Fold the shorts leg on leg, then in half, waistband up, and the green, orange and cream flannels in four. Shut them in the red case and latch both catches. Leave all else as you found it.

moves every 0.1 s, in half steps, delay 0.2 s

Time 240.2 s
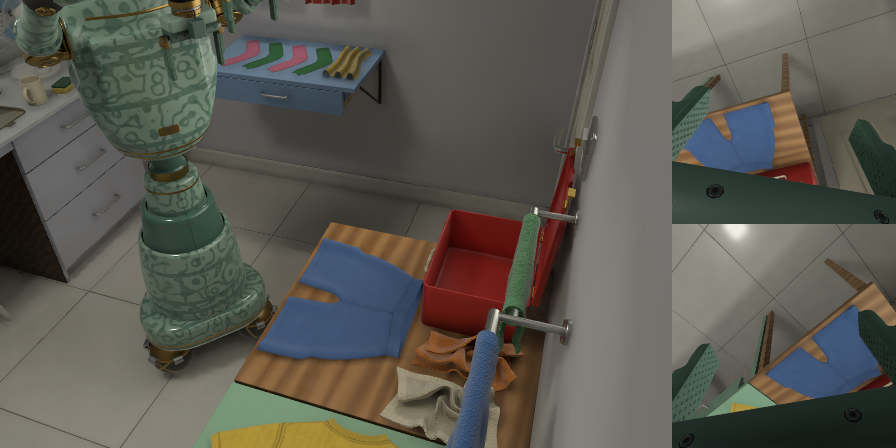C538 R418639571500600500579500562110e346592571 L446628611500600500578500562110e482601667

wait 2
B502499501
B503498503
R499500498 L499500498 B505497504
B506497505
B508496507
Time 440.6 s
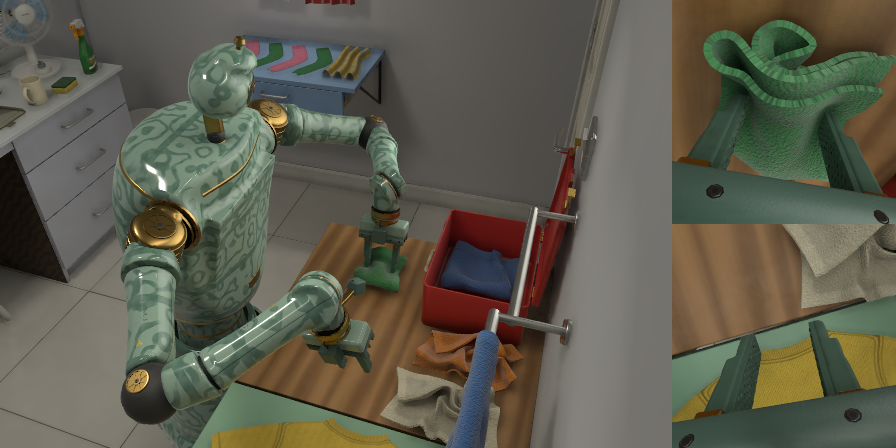C538 R501724429528595516589480460039e421694395 L518754530491597478593500464057e517706614

L500502500500500500506
hold
L501502502500498500507
hold
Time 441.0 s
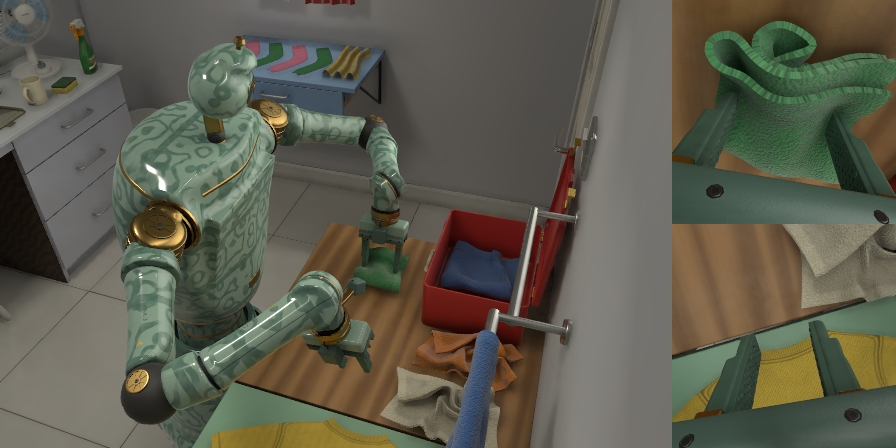C538 R501724429528595516589480460039e421694395 L518754530492597477593500464069e517707614

hold
hold
L501488502
L501474504
L502458506
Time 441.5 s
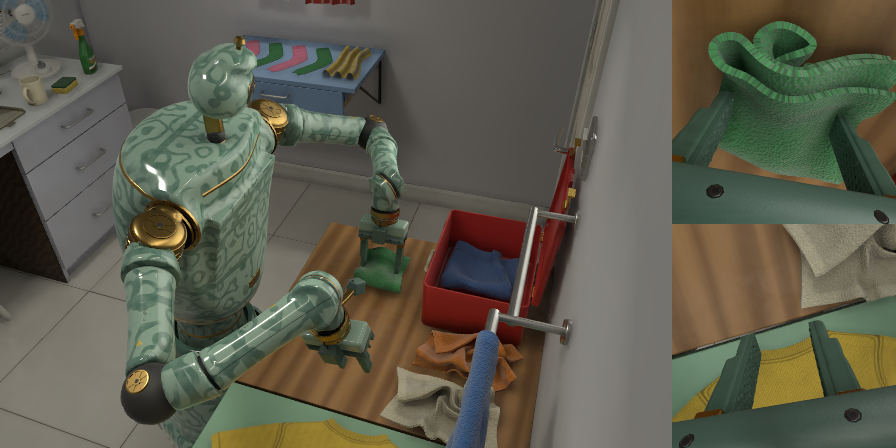C538 R501724429528595516589480460039e421694395 L518754530492597477593499464076e517707615

L502448506
L501454504
L501468502
L501482502
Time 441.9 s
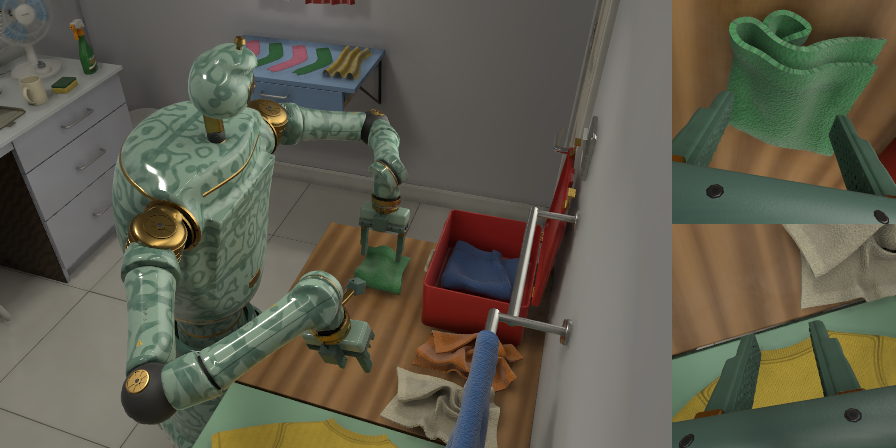C538 R501724429528595516589480460039e421694395 L519744531492597477593499464076e518703615

hold
hold
hold
L497500499501508497497
L497498499503514495496
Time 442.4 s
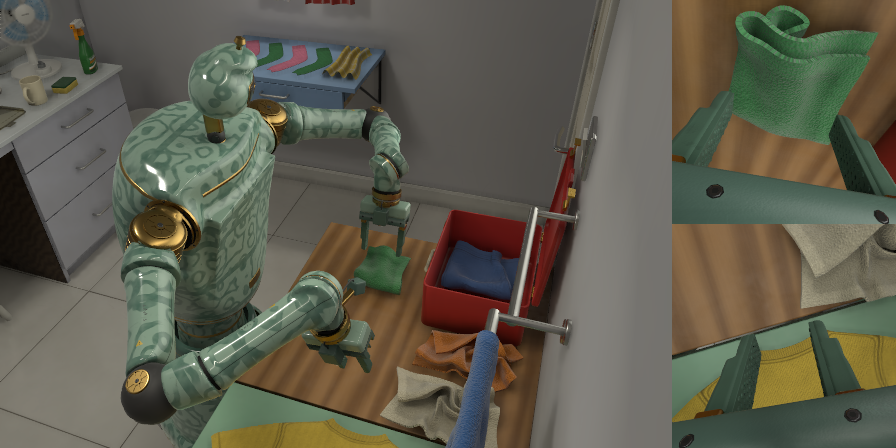C538 R501724429528595516589480460039e421694395 L519741531492597477593500464076e518700615

L499498498503516495500
L499500498503516495500
L499498496502518493500
L498498494504520492497
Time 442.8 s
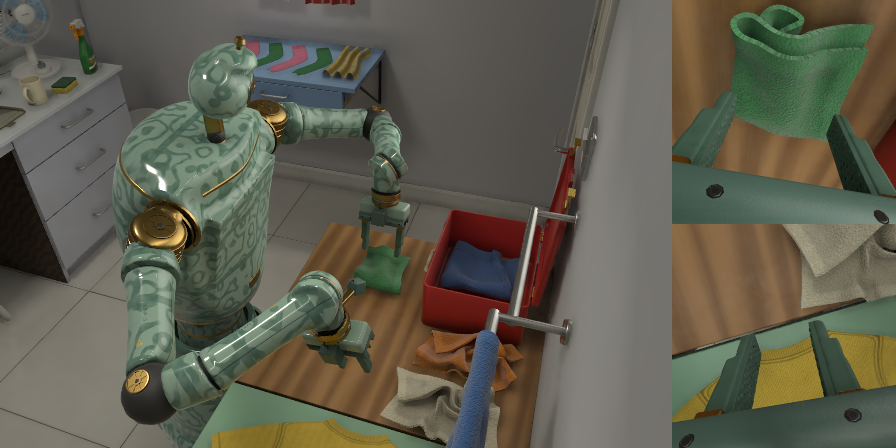C538 R501724429528595516589480460039e421694395 L519741531492598479590498456072e519699614

L497498492504522492500
L497496492504522492500
L496498493504524492500
L497498491503526491496
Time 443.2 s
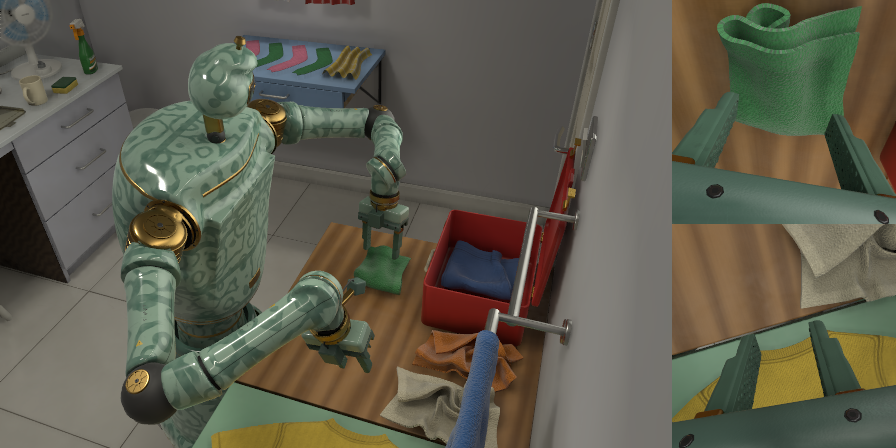C538 R501724429528595516589480460039e421694395 L519741529495598483582494443069e521697611

L497498491505526490500
L497496491505526490500
L497498491503528491500
L497498491503528491496
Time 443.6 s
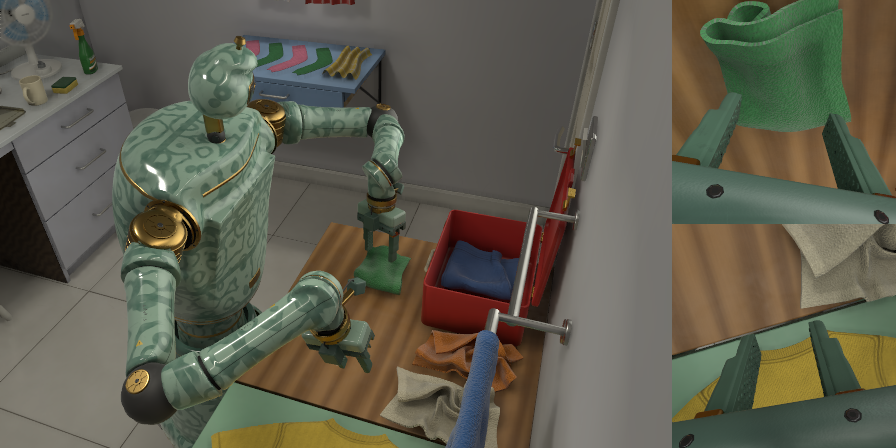C538 R501724429528595516589480460039e421694395 L518741527499599487569491428065e523694607

L495498491505530490500
L497496491505530490500
L496496489505530490500
L497498491505530490497
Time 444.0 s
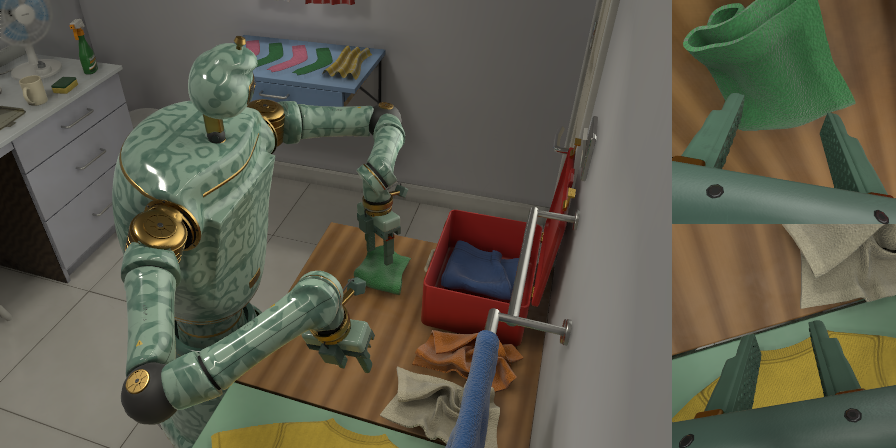C538 R501724429528595516589480460039e421694395 L517740525504599490550490414061e524691603

L497498491504532488500
L497498491504532488500
L495498491506532487500
L495500491507534489496
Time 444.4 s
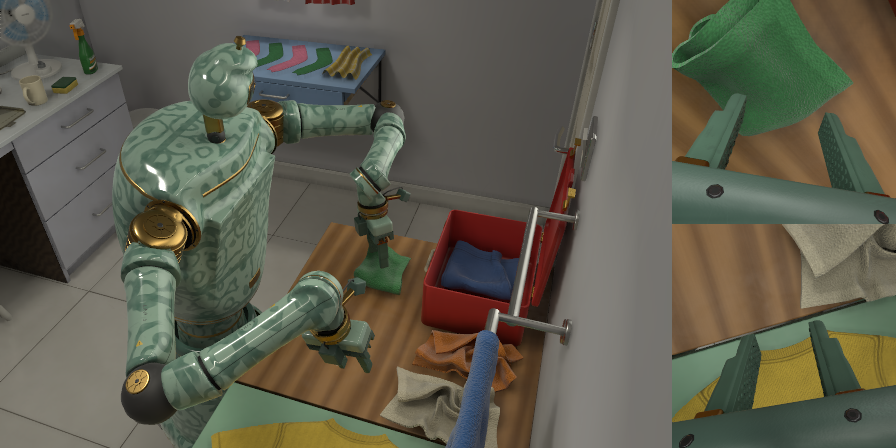C538 R501724429528595516589480460039e421694395 L517740523510599493528490404058e526688598

L497502491506530492500
L497506491506524494500
L497514491508524493500
L496520489510526492497
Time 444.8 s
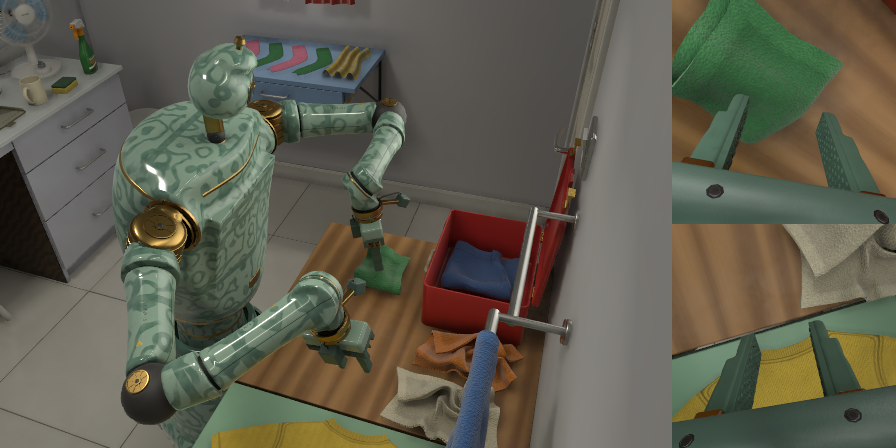C538 R501724429528595516589480460039e421694395 L516740521517598494503494400054e526684594

L496526489510528492500
L497528491510528492500
L496526495512530492500
L497524497510530492500
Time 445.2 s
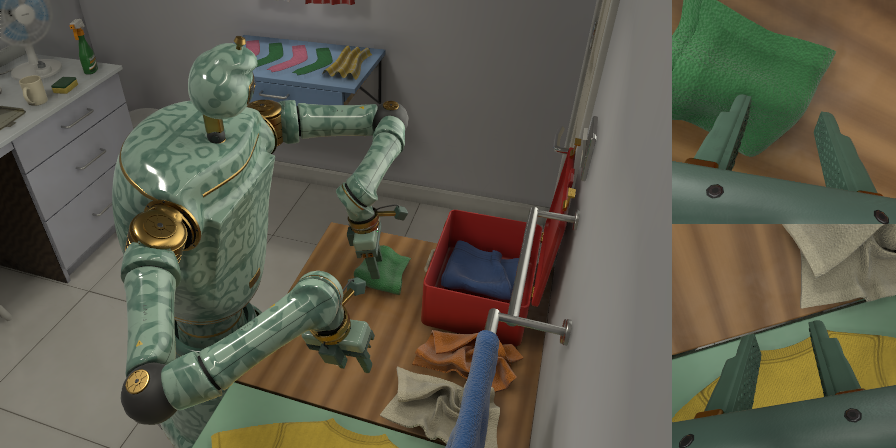C538 R501724429528595516589480460039e421694395 L516745518521598498482502402051e527683588

L497526499505518496500
L498526501
L498522501
L498518501
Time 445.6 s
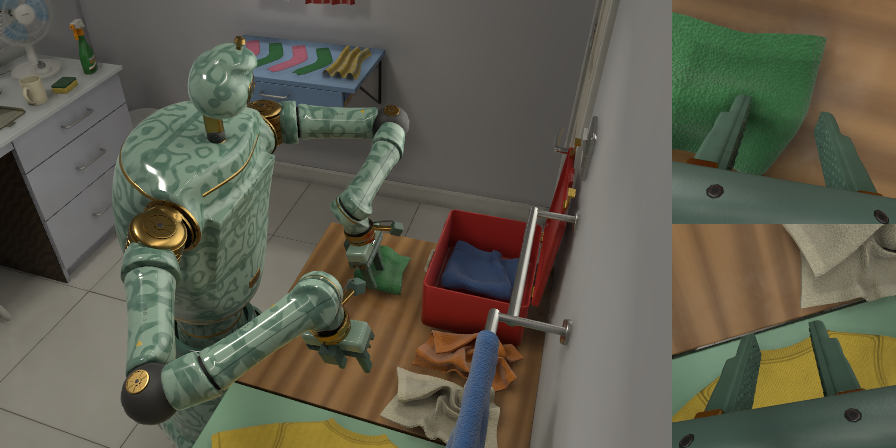C538 R501724429528595516589480460039e421694395 L515751517526597500464510407051e527684583

hold
hold
L500504500500500500500
hold
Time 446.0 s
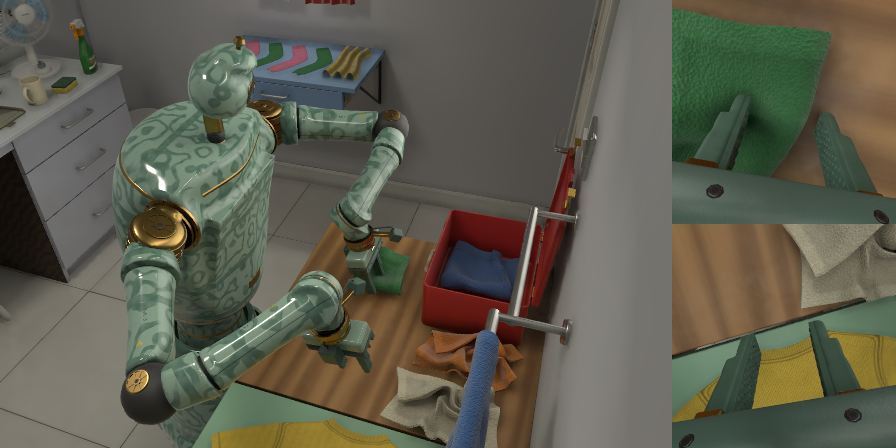C538 R501724429528595516589480460039e421694395 L515754517526597500464510407051e527686583

hold
L501502504498500501494
L502502506498500501488
L501502504496500501500
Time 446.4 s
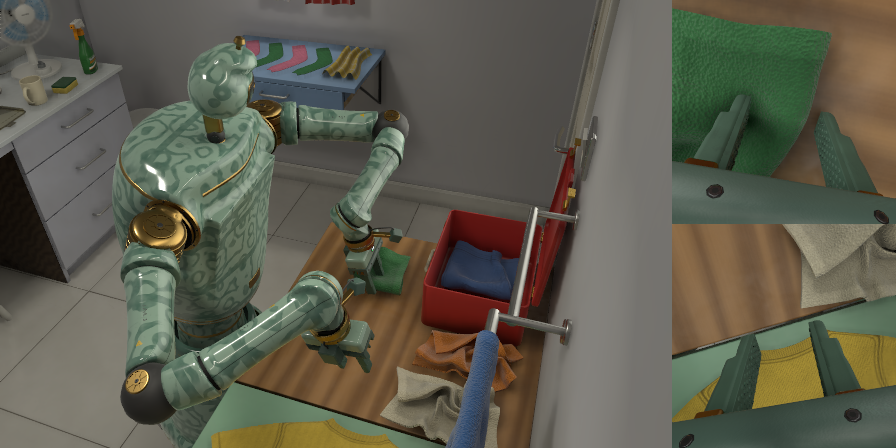C538 R501724429528595516589480460039e421694395 L515755517526596501464511407051e527686583

L501502504496500501495
L502504506
L502504506498500501495
L503502508
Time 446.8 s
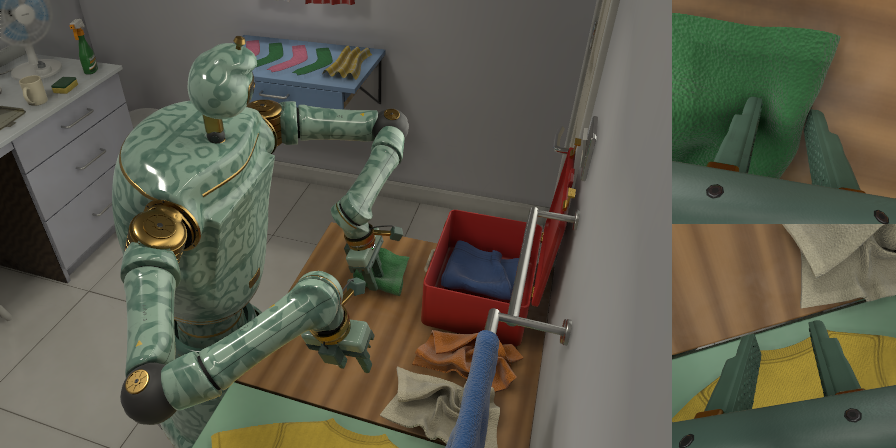C538 R501724429528595516589480460039e421694395 L516754518526597499464509407035e527686585

L502502506496500501495
L502504506
L502504506496498501494
L502504506
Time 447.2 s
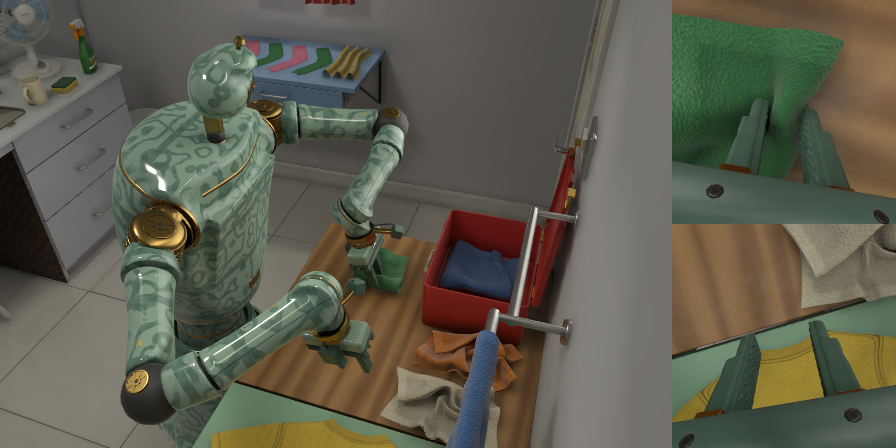C538 R501724429528595516589480460039e421694395 L516754519526597498464508407025e527686587

L502504506499500503494
L503502508499500503500
hold
L500504506
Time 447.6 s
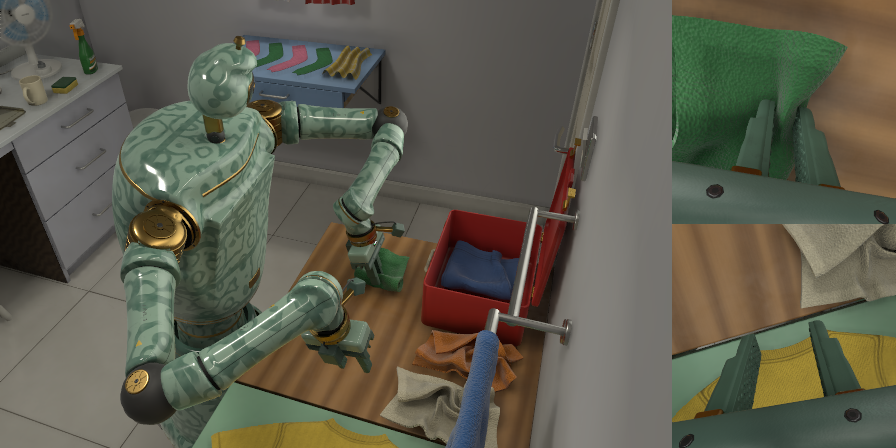C538 R501724429528595516589480460039e421694395 L516754520525597497464506407016e527687589

hold
L499504504500500500492
hold
hold
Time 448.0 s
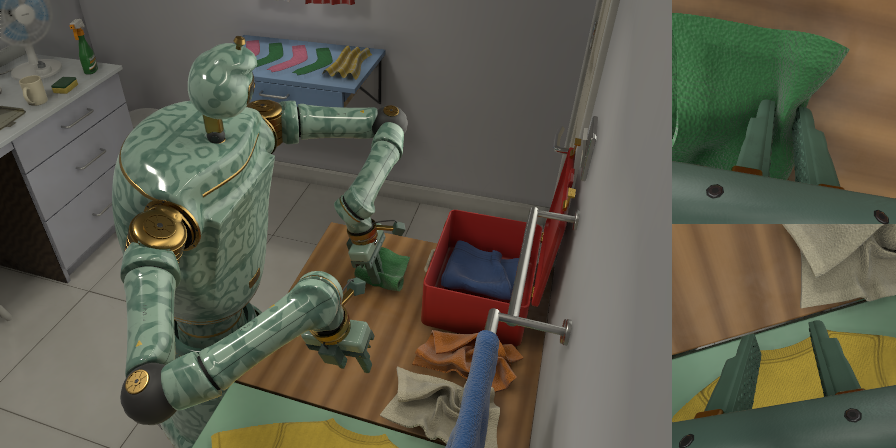C538 R501724429528595516589480460039e421694395 L517754521525597496464505407016e527687590

hold
L501504502500500500494
hold
L499506503500500500495
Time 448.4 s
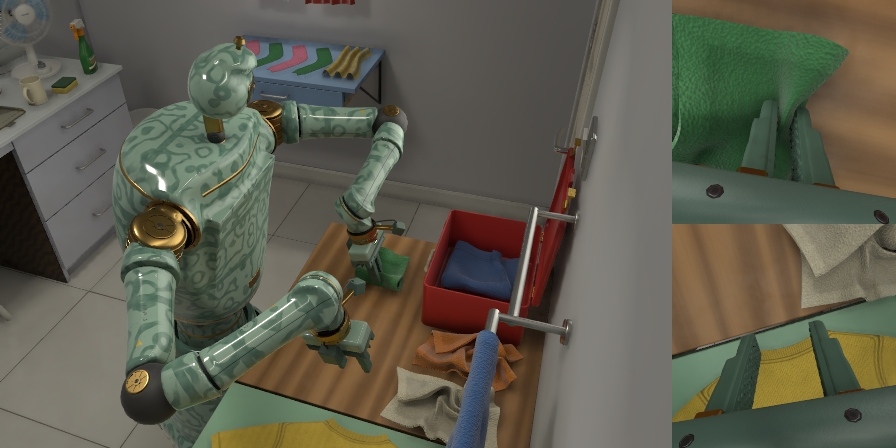C538 R501724429528595516589480460039e421694395 L517754521525597496464505407011e527687590

L499506503501500502495
L501504502501500502495
hold
hold
L501498502498498501500
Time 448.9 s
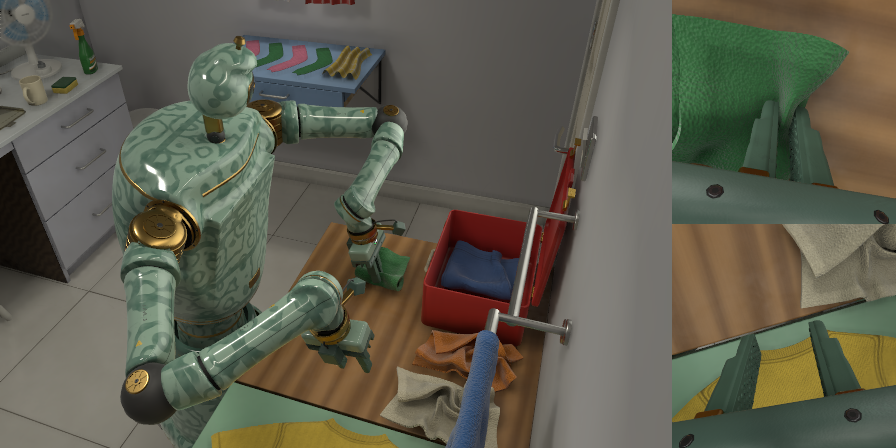C538 R501724429528595516589480460039e421694395 L517754521524597496463505407010e527686590

L502490506
L503476509496500501500
L504462513496500501500
L507452515496500501500
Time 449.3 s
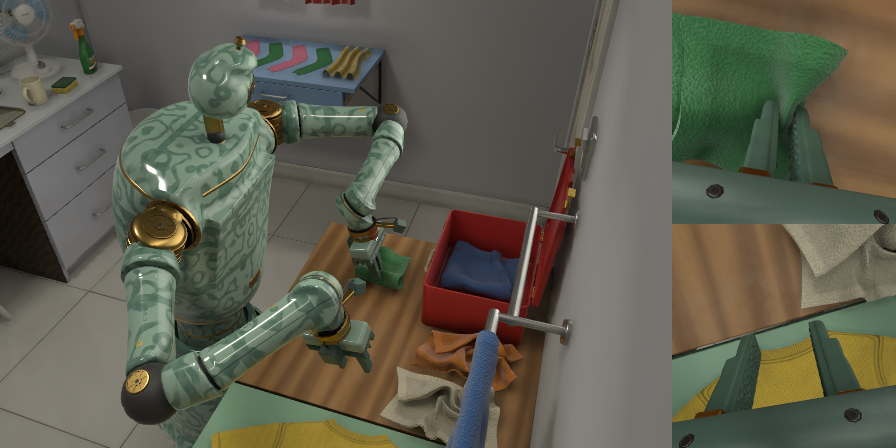C538 R501724429528595516589480460039e421694395 L517752521524597495464504407010e527686591

L509448516496500501500
L510446518
L511446520498500501500
L516442524
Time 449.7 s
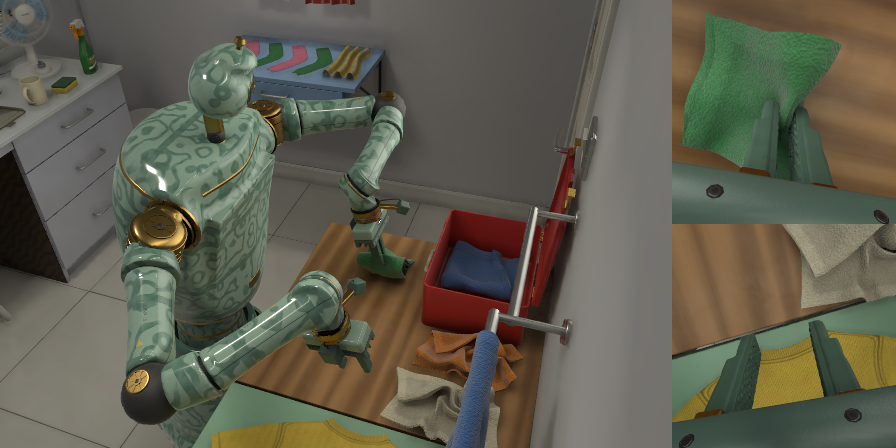C538 R501724429528595516589480460039e421694395 L519741525523597492464501407010e526681598

L522440529
L530432534
L538428538
L540432539
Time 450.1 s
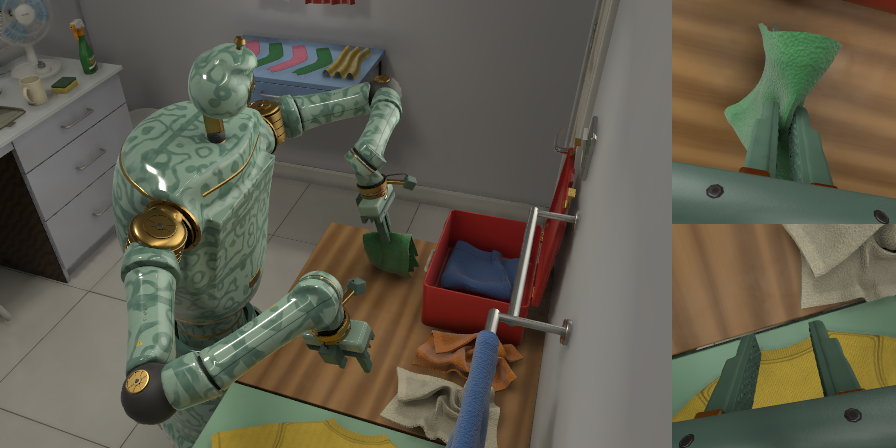C538 R501724429528595516589480460039e421694395 L523728530523597491464500407010e524674606

L537438536
L528454527
L518470517
L509484510e492484509
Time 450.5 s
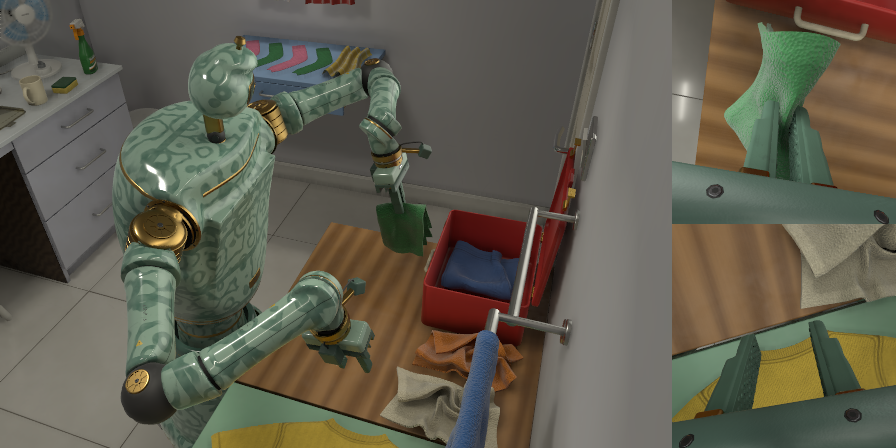C538 R501724429528595516589480460039e421694395 L531714539523597491463500407010e519667615

Le496488501
hold
hold
hold
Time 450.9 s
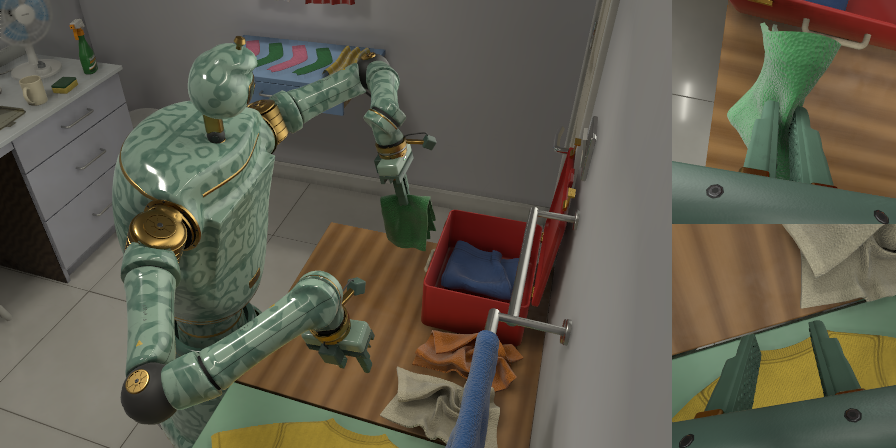C538 R501724429528595516589480460039e421694395 L533711540523597491464500407010e518664617

R498498501
hold
hold
hold
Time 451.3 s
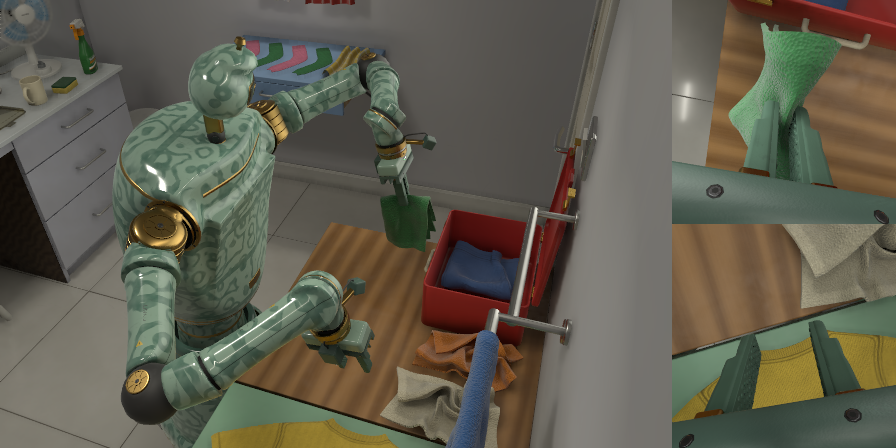C538 R501724429528595516589480460039e422694395 L533711540523597491464500407010e518664617

hold
hold
hold
hold
